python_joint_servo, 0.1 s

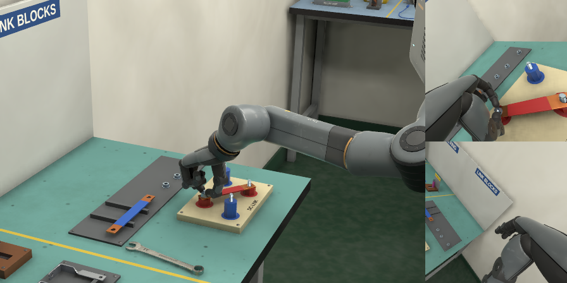R joints 74 71 -28 109 -102 102 -132, 493 -156 454, 0 0 -100, 100 0 0, 96, tips 17 -13 122, 29 106 124, 6 107 125, -18 107 121. L joints 23 55 -43 108 45 -49 18, 571 184 38, 1 0 -100, -85 53 -1, 2, tips 18 -33 108, 25 -58 110, 6 -45 64, -14 -42 57. Torso joints 723. Camera 445 1500 719, 8 -92 -39, -100 -9 2
right.servo_j([1.290, 1.246, -0.490, 1.905, -1.789, 1.786, -2.305])
right.gripper.move(0.096)
right.move_thumb(0.017, -0.013, 0.122)
right.move_index(0.029, 0.106, 0.124)
right.move_middle(0.006, 0.107, 0.125)
right.move_ring(-0.018, 0.107, 0.121)
left.servo_j([0.408, 0.962, -0.755, 1.892, 0.777, -0.861, 0.317])
left.gripper.move(0.002)
left.move_thumb(0.018, -0.033, 0.108)
left.move_index(0.025, -0.058, 0.110)
left.move_middle(0.006, -0.045, 0.064)
left.move_ring(-0.014, -0.042, 0.057)
torso.move(0.723)

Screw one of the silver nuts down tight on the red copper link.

right.servo_j([1.291, 1.244, -0.493, 1.900, -1.791, 1.786, -2.307])
left.servo_j([0.432, 0.970, -0.773, 1.869, 0.849, -0.843, 0.229])
left.gripper.move(0.000)
left.move_thumb(0.021, -0.055, 0.096)
left.move_index(0.023, -0.037, 0.094)
left.move_ring(-0.013, -0.042, 0.057)
